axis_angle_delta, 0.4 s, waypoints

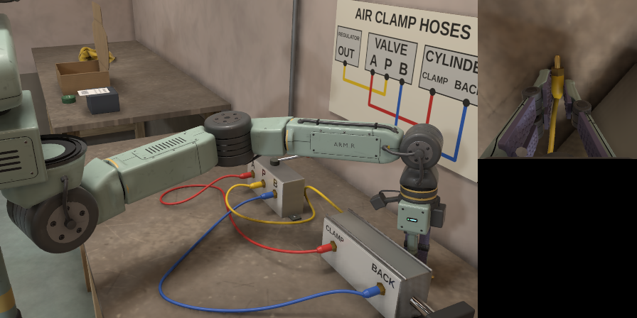R 843 -185 21, 3 -8 -100, -83 -56 2, 13. Base. Camera 220 -726 579, 38 83 -40, 91 -42 0

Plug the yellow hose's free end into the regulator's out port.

position: -0.9 0.7 13.4; rotation: -0.15 -0.95 0.28 7.1; gripper: 0.0
base: 0.0 0.0 0.0
